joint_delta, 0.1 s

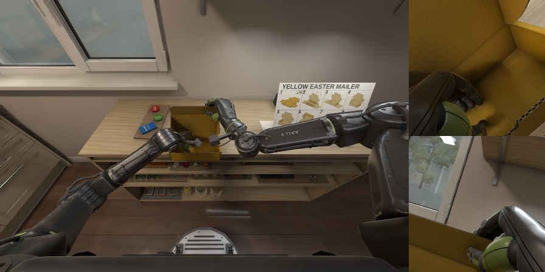R joints 93 37 -116 121 -24 -65 134, 531 -16 1070, 67 51 -54, 63 0 77, 0, tips 17 42 123, 21 58 126, 4 53 126, -13 50 122, -28 51 109. L joints 38 28 -51 108 24 -76 47, 493 69 866, 2 -11 -99, -98 19 -4, 25, tips 15 -30 123, 21 -68 125, 4 -71 124, -12 -70 121, -27 -73 109. Torso joints 440. Base. Head 0 49. Camera 95 -1 1407, 66 0 -75, 0 -100 0

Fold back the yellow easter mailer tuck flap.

R446481471464358448524500t499510497i500490497m500494497r501498499l501499499 L485499497486496511498501t501502501i500500500m499502501r500499500l500500500 B500500500
